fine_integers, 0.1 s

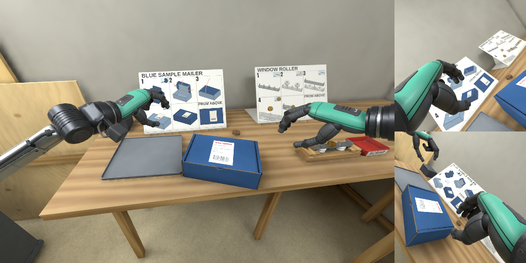R 506 -203 195, 36 36 -86, 60 61 51, 35, tips 15 22 124, 21 72 125, 4 71 125, -13 72 121, -28 74 109. L 575 162 213, 62 -35 -71, -62 33 -71, 45, tips 15 -16 124, 24 -76 125, 6 -76 125, -10 -40 66, -21 -39 60. Base. Head 5 24. Camera 161 8 421, 84 8 -54, 9 -100 -1
50628,-20319,19472,10798,26336,7258,3472,1460,2192,12418,2076,7186,12540,355,7141,12489,-1270,7243,12148,-2788,7424,10945,57543,16185,21293,-13257,22282,-9324,4517,1523,-1620,12432,2394,-7630,12501,644,-7644,12501,-954,-4028,6601,-2130,-3924,5957,0,0,0,876,4194

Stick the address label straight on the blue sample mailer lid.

done
